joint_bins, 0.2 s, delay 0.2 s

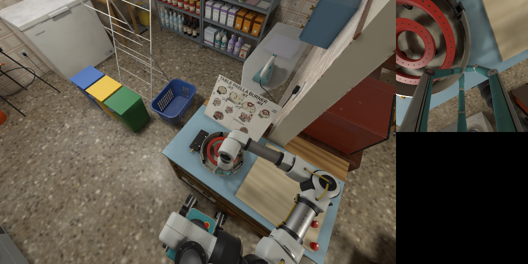R joints 93 23 -91 111 -90 92 66, 379 15 874, -4 -5 -100, -92 -38 6, 5, tips 0 -6 198, 10 5 200, -10 4 199. Torso joints 293. Base. Camera 107 26 1799, 42 23 -88, 47 -88 0

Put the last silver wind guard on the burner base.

128 128 128 128 128 128 128 12 128 126 128 129 128 127 126 129 127 128 128 128 128
